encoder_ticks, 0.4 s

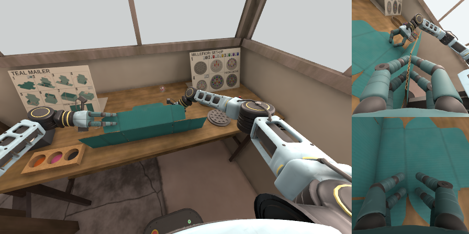R joints 75 28 -92 52 130 -58 11, 607 -87 830, 6 69 -72, 100 -9 0, 20, tips 19 -18 131, 19 18 131, -19 17 131, -19 -17 131. L joints 59 53 -61 78 144 -70 50, 530 150 976, 0 -96 -29, -71 -20 67, 0, tips 18 6 129, 19 -7 130, -19 -8 131, -19 4 130. Torso joints 651. Base. Camera 129 -20 1352, 67 -18 -72, -26 -97 0
2900,2363,1002,2638,3524,1385,2176,20,19,-18,131,19,18,131,-19,17,131,-19,-17,131,2718,2652,1351,2935,3687,1249,2613,0,18,6,129,19,-7,130,-19,-8,131,-19,4,130,651,0,0,2048

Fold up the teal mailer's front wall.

2896,2359,1002,2631,3524,1385,2171,20,19,-18,131,19,19,131,-19,21,132,-19,-27,133,2641,2711,1324,3017,3726,1257,2706,0,18,-12,120,19,20,112,-19,23,109,-19,-21,115,650,0,0,2048
